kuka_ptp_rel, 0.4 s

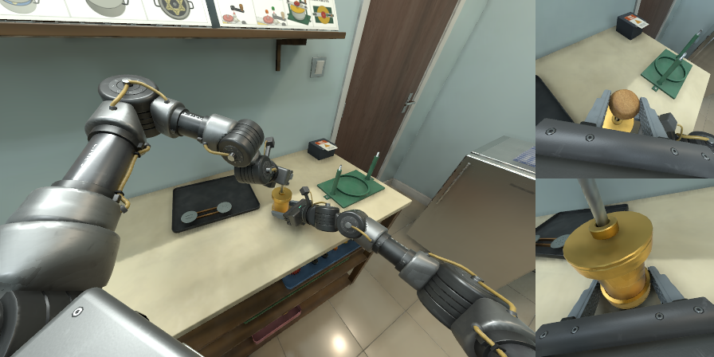R joints 60 5 -75 73 -27 -12 -120, 615 179 17, 34 82 -45, 92 -38 0, 73. L joints 112 33 -112 123 -60 -44 -15, 619 183 184, 81 -12 -57, -14 -99 1, 44. Torso joints 683. Base. Camera 130 34 553, 73 31 -61, 39 -92 0

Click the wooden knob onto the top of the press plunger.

R: GRIP(98.3)
L: PTP_REL {A1 0.10, A2 -0.33, A3 -0.09, A4 -0.22, A5 -0.41, A6 0.36, A7 0.13}
L: GRIP(74.0)
